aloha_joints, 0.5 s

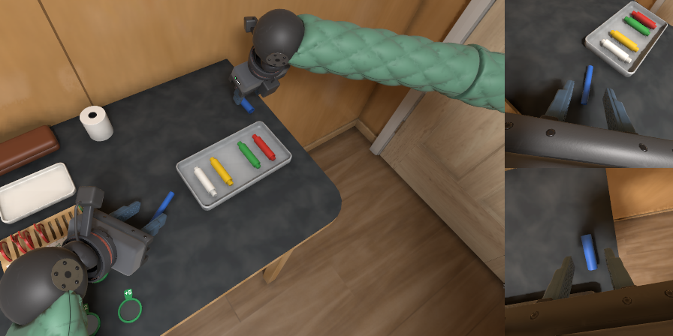R joints 26 80 -20 96 65 -85 52, 705 -779 869, 24 -24 -94, -68 -73 1, 44. L joints 77 -7 -80 59 -71 56 -49, 817 -451 870, -17 -75 -64, -98 22 0, 43. Torso joints 555. Camera 632 -263 1419, 4 -51 -86, -98 -20 8
[1.351, -0.119, -1.390, 1.022, -1.245, 0.976, -0.862, 0.39, 0.455, 1.388, -0.356, 1.680, 1.132, -1.480, 0.912, 0.40, 0.555]

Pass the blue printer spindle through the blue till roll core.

[1.328, -0.115, -1.396, 1.019, -1.252, 0.961, -0.885, 0.21, 0.428, 1.384, -0.359, 1.674, 1.125, -1.444, 0.926, 0.26, 0.555]
